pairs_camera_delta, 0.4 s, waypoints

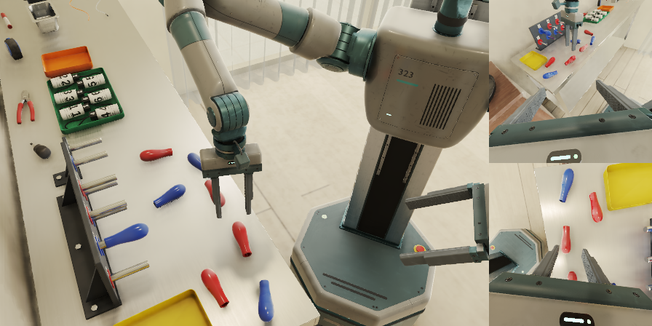R -26 110 1004, 3 82 58, -99 12 -12, 58. L 322 129 824, -75 25 61, 33 -67 67, 128. Camera 1748, 0 -70 -72

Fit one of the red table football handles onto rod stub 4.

R: position x=+13 y=+15 z=+18 rotation rx=+0.7 ry=-5.1 rz=-5.2 | L: position x=+0 y=+0 z=+0 rotation rx=+0.0 ry=-0.1 rz=+0.1
